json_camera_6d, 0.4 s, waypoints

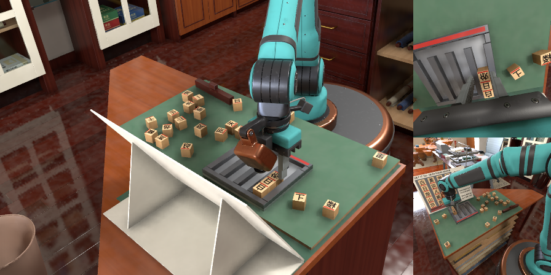R 153 71 1011, 10 81 58, 69 36 -62, 36. Camera 1430, -9 -81 -58
{"arm": {"position": [0.153, 0.071, 1.011], "rotation": [0.716, -0.461, 0.525, 0.691, 0.364, -0.624], "gripper": 0.036}}

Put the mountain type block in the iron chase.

{"arm": {"position": [0.083, 0.014, 1.072], "rotation": [0.715, -0.464, 0.522, 0.692, 0.367, -0.622], "gripper": 0.036}}
